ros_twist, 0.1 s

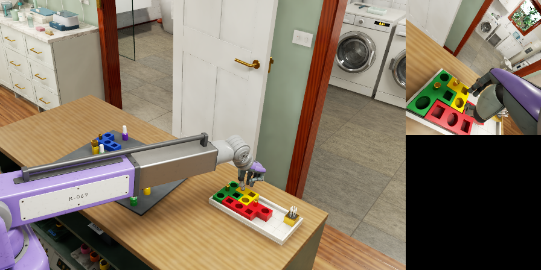R 852 -46 110, -5 -2 -100, 99 14 -5, 23, tips 15 28 122, 24 66 123, 7 67 123, -9 31 78, -18 32 70. Base. Camera 9 -794 982, 55 66 -52, 78 -62 5

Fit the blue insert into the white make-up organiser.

twist: {linear: {x: -0.075, y: 0.224, z: -0.004}, angular: {x: 0.01, y: 0.03, z: 0.48}}
gripper: {position: 0.023}
thumb: {thumb_x: 0.000, thumb_y: 0.000, thumb_z: 0.000}
index: {index_x: 0.000, index_y: 0.000, index_z: 0.000}
middle: {middle_x: 0.000, middle_y: 0.000, middle_z: 0.000}
ring: {ring_x: 0.000, ring_y: 0.000, ring_z: 0.000}
little: {little_x: 0.000, little_y: 0.000, little_z: 0.000}
cmd_vel: {linear: {x: 0.000, y: 0.000}, angular: {z: 0.00}}
